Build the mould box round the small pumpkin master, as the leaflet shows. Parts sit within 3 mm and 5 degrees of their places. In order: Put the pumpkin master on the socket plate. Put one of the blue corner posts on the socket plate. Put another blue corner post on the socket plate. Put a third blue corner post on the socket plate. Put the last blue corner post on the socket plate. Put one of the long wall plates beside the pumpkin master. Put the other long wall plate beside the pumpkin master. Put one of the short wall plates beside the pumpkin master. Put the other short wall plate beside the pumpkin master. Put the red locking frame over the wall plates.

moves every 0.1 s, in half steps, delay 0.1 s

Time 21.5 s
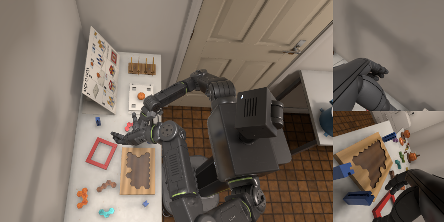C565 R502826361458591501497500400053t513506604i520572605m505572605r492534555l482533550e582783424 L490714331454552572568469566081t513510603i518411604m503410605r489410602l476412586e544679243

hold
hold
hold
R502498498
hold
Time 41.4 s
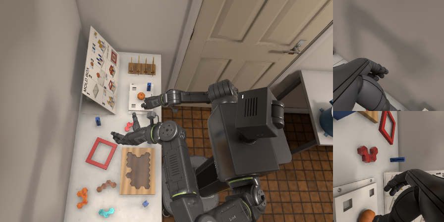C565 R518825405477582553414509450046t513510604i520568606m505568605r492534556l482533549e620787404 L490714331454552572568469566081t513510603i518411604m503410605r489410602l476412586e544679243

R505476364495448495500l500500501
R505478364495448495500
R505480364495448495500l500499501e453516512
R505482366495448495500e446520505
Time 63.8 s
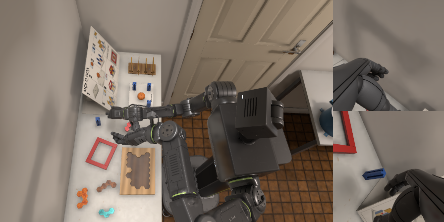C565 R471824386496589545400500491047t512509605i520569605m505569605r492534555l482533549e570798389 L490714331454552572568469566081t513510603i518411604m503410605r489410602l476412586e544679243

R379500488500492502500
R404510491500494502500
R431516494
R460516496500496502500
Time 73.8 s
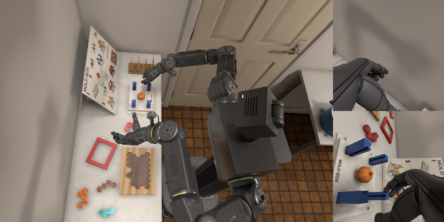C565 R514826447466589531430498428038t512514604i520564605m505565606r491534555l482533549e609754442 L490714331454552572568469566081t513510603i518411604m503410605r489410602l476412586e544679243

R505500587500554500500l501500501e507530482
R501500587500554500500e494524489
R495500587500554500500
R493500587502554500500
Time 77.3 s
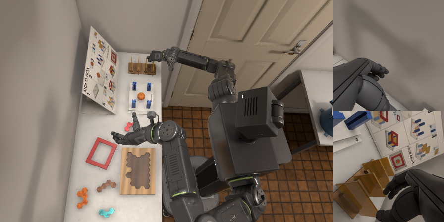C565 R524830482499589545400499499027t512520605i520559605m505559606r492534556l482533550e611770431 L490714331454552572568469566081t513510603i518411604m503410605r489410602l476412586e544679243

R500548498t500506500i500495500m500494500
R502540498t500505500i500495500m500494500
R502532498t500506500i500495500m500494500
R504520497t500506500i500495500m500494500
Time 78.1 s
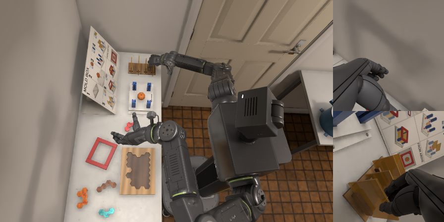C565 R524840482500589545400500499001t512532606i520546606m505545607r492534556l482533550e607773430 L490714331454552572568469566081t513510603i518411604m503410605r489410602l476412586e544679243

Rt503521491i498493496m499490494r500500497l500500498
Rt505531484i497488492m498485491l501500498
Rt505532483i497486492m498484491
Rr500500498l501501498
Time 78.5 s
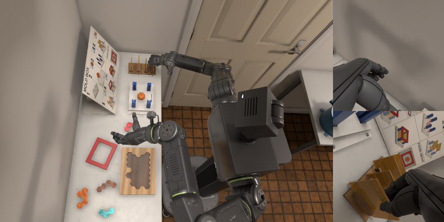C565 R524840482500589545400500499000t512534605i520545605m506545606r492534554l482533549e607773430 L490714331454552572568469566081t513510603i518411604m503410605r489410602l476412586e544679243

Rr500500498
Rr500500498l501499498
hold
Rt504532483
hold
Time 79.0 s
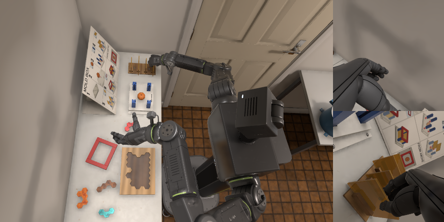C565 R524840482500589545400500499000t513534605i524544605m506544606r492534551l483532546e607773430 L490714331454552572568469566081t513510603i518411604m503410605r489410602l476412586e544679243

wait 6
R502492498
R502484498
R502472498
R502462498
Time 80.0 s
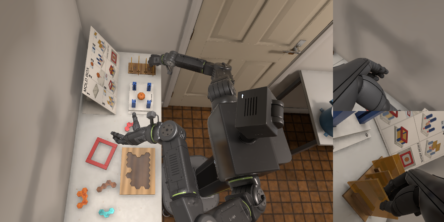C565 R524839482500589545400500499000t513534605i524544605m506545606r492534551l483532546e607773430 L490714331454552572568469566081t513510603i518411604m503410605r489410602l476412586e544679243

R500450488
R500440471
R497430447498498500500
R493422426496498503500
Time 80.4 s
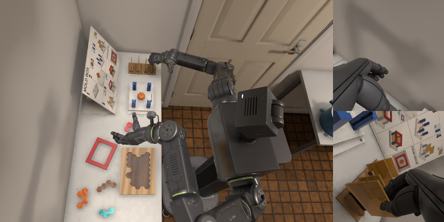C565 R523832480500589545400500499000t512534605i523543605m506545606r492534551l483532546e610771430 L490714331454552572568469566081t513510603i518411604m503410605r489410602l476412586e544679243

R491418406495496503500
R490416392495496503500
R489422378495496503500
R488432370495496503500
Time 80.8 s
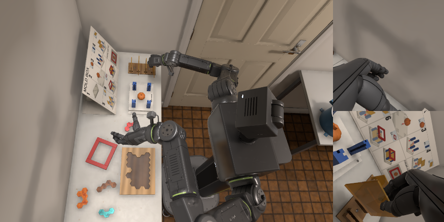C565 R522819466498590543400499497000t512534605i523543604m506545606r492534551l483532546e616771428 L490714331454552572568469566081t513510603i518411604m503410605r489410602l476412586e544679243

R486450362495496503500
R485470358493496504500
R487488364493496504500
R487502376
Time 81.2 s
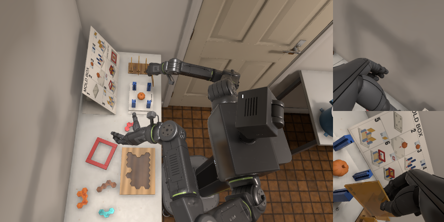C565 R519812445495591541400497495000t512534605i523543604m506545606r492534551l483532546e618775422 L490714331454552572568469566081t513510603i518411604m503410605r489410602l476412586e544679243

R490514400495496503500
R493524426
R497520456
R499512476
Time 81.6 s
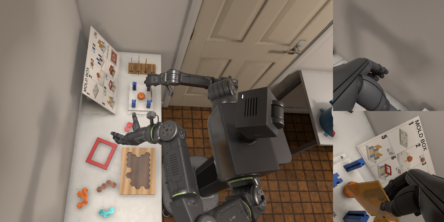C565 R518815430494592538400496494000t512534605i523543604m506545606r492534551l483532546e618781416 L490714331454552572568469566081t513510603i518411604m503410605r489410602l476412586e544679243

R502504489
hold
hold
hold
R504502499503510504500
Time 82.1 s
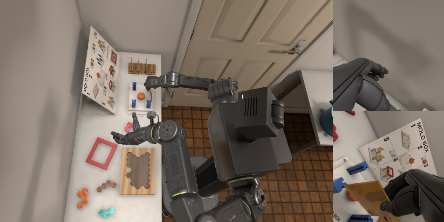C565 R517816429493592538400496493000t512534605i523543604m506545606r492534551l483532546e618782414 L490714331454552572568469566081t513510603i518411604m503410605r489410602l476412586e544679243

R504504499507520507500
R506506499512528508500
R506506499512530510500
R506506499510524508500
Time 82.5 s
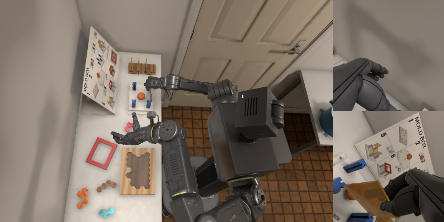C565 R518817429494591542400493503000t512534605i523543604m506545606r492534551l483532546e618785410 L490714331454552572568469566081t513510603i518411604m503410605r489410602l476412586e544679243

hold
hold
R502498500
hold
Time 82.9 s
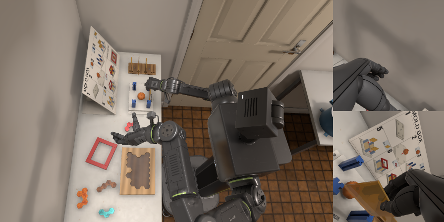C565 R518817429495589545401490511000t512534605i523543604m506545606r492534551l483532546e617789403 L490714331454552572568469566081t513510603i518411604m503410605r489410602l476412586e544679243

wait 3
R502498500
hold
hold
R500504502
R500508502500502500500
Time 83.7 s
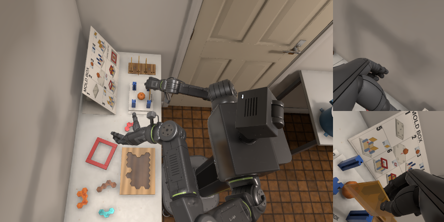C565 R518817429495589545401490511000t512534605i523543604m506545606r492534551l483532546e617789403 L490714331454552572568469566081t513510603i518411604m503410605r489410602l476412586e544679243

R500512502
R502512500
R502512502
R503512504
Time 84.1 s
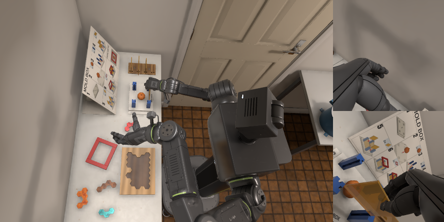C565 R518819430496589545401490511000t512534605i523543604m506545606r492534551l483532546e617789402 L490714331454552572568469566081t513510603i518411604m503410605r489410602l476412586e544679243

R503512504
R503512504
R502512498504500501500
R503512493511500502500
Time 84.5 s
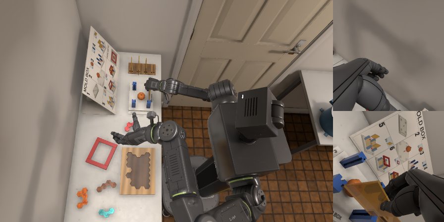C565 R518821430496589545401490512000t512534605i523543604m506545606r492534551l483532546e617789402 L490714331454552572568469566081t513510603i518411604m503410605r489410602l476412586e544679243

R502508491
hold
hold
hold
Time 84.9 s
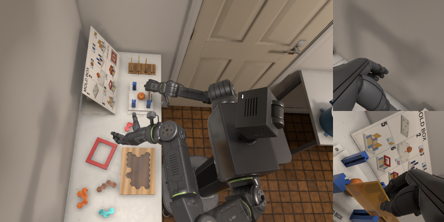C565 R518823430495587549401488511000t512534605i523543604m506545606r492534551l483532546e617790399 L490714331454552572568469566081t513510603i518411604m503410605r489410602l476412586e544679243

hold
R503506495504500499500
R503514493506500501500e501502496
R502526491506500501500e503498504
R503536493e501498506
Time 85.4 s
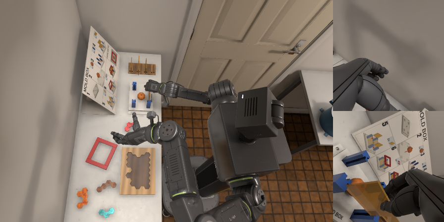C565 R518824430495586550401488511000t512534605i523543604m506545606r492534551l483532546e617790399 L490714331454552572568469566081t513510603i518411604m503410605r489410602l476412586e544679243

R504542497
R504546497
R502546500
R502542498
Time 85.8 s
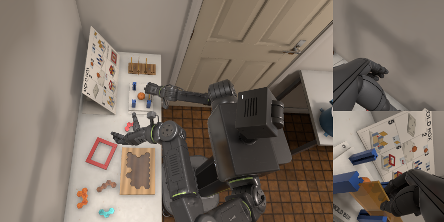C565 R518830429495585552401488511000t512534605i523543604m506545606r492534551l483532546e618790399 L490714331454552572568469566081t513510603i518411604m503410605r489410602l476412586e544679243

R502536498e495504495
R502530498e496500503
R502520498
hold
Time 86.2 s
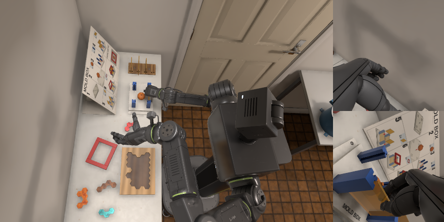C565 R518836429495585552401488511000t512534605i523543604m506545606r492534551l483532546e617791397 L490714331454552572568469566081t513510603i518411604m503410605r489410602l476412586e544679243

hold
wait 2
R502500500t504525489i495491496m498487493l499500500
Rt501509497i498497499m499495498l499500500
R502498500t500499500i500501500m499500500l501500500
